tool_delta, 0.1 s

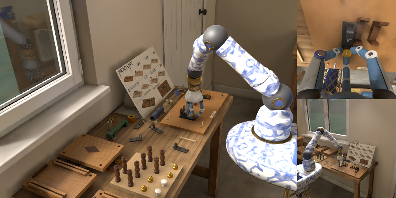R 194 849 1382, 0 100 0, 79 0 61, 18, tips 0 -18 146, 16 10 146, -13 7 145. Base. Camera 893, -2 47 88, 100 5 0

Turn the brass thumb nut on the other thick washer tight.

R500500499500500503485t500521488i474484482m523488485 B500500500
